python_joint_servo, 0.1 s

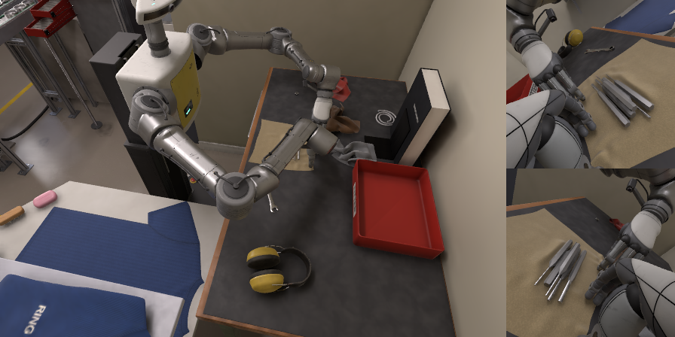R joints 70 49 -66 103 99 -57 -29, 619 -61 945, 0 0 -100, -1 100 0, 51, tips 13 17 134, 25 84 136, 7 85 135, -11 85 131. L joints 63 50 -56 104 96 -64 -29, 619 92 944, 0 0 -100, -1 100 0, 52, tips 13 -17 134, 25 -85 135, 7 -84 135, -11 -85 132. Torso joints 717. Base. Camera 561 -837 1820, -14 61 -78, 98 21 -1
right.servo_j([1.220, 0.854, -1.145, 1.803, 1.732, -1.002, -0.501])
right.gripper.move(0.051)
right.move_thumb(0.013, 0.017, 0.134)
right.move_index(0.025, 0.084, 0.136)
right.move_middle(0.007, 0.085, 0.135)
right.move_ring(-0.011, 0.085, 0.131)
left.servo_j([1.092, 0.867, -0.979, 1.818, 1.680, -1.116, -0.513])
left.gripper.move(0.052)
left.move_thumb(0.013, -0.017, 0.134)
left.move_index(0.025, -0.085, 0.135)
left.move_middle(0.007, -0.084, 0.135)
left.move_ring(-0.011, -0.085, 0.132)
torso.move(0.717)
base.move(0.000, 0.000, 0.000)

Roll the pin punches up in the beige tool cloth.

right.servo_j([1.216, 0.851, -1.147, 1.801, 1.728, -0.999, -0.503])
right.move_index(0.024, 0.084, 0.135)
right.move_ring(-0.011, 0.085, 0.132)
left.servo_j([1.089, 0.866, -0.980, 1.816, 1.678, -1.115, -0.516])
left.move_thumb(0.013, -0.016, 0.134)
left.move_ring(-0.011, -0.086, 0.132)
